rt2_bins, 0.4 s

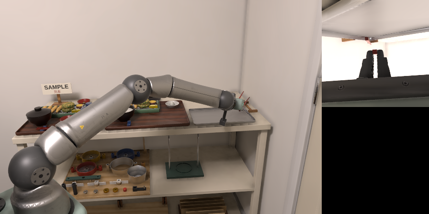R 905 -120 877, 86 25 -43, -28 96 0, 6. Base. Camera -138 -672 1333, 66 65 -37, 69 -72 -4

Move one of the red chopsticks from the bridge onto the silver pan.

0 74 131 128 124 135 177 255 128 128 128
